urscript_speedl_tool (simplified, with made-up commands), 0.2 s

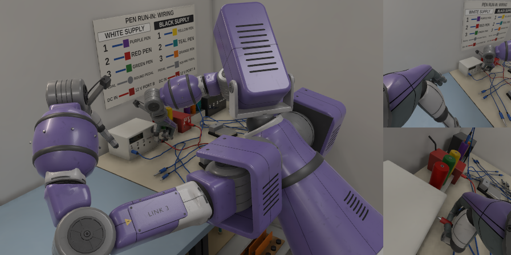R -151 629 1305, -22 97 -9, 58 21 79, 0, tips 18 39 105, 18 59 107, 6 45 64, -10 43 57. L -246 379 839, 37 87 33, 67 0 -74, 96, tips 15 12 123, 21 -106 124, 4 -106 125, -13 -107 122. Base. Camera 1456, -2 40 92, 100 5 0

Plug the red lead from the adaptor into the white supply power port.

right: speedl(in_tool([0.022, 0.002, 0.003, 0.00, 0.00, 0.00]), a=5)
right: rq_move(255)
right: set_thumb([0.000, 0.000, 0.000])
right: set_index([0.000, 0.000, 0.000])
right: set_middle([0.000, 0.000, 0.000])
right: set_ring([0.000, 0.000, 0.000])
left: speedl(in_tool([0.000, 0.000, 0.000, 0.00, 0.00, 0.00]), a=5)
left: rq_move(0)
left: set_thumb([0.000, 0.000, 0.000])
left: set_index([0.000, 0.000, 0.000])
left: set_middle([0.000, 0.000, 0.000])
left: set_ring([0.000, 0.000, 0.000])
set_base([0.000, 0.000, 0.00])
